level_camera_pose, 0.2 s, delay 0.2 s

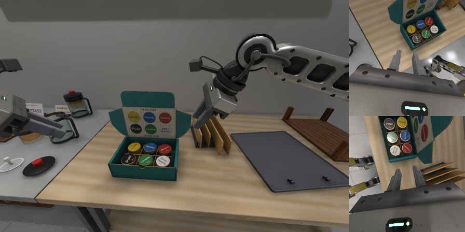R 68 198 329, -41 88 25, 7 -24 97, 32. L -297 192 270, 41 79 46, 72 4 -70, 30. Base. Camera 417, 0 49 87, 100 0 0
R517550332459588525507476597032 L426548318541579546572504430030 B500500500

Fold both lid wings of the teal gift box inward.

L432549326543583535546513412030
